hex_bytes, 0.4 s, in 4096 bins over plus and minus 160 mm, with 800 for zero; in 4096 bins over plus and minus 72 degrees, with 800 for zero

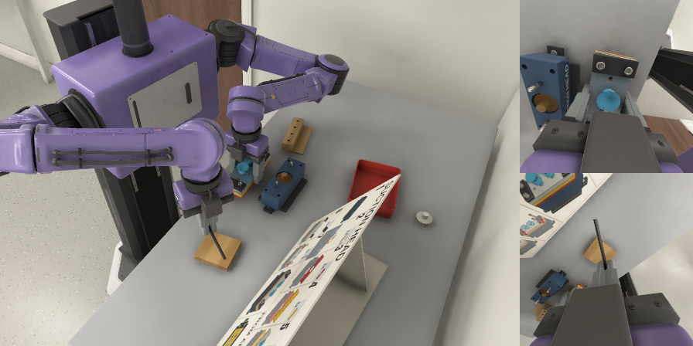R -92 662 499, -1 100 0, -89 0 -45, 4. L -23 771 748, 0 100 0, -86 0 51, 56. Base. Camera 808, 1 72 69, 100 -1 0

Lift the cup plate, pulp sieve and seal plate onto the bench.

800800800800800800FF87FA7FA8B080080080083A800800800
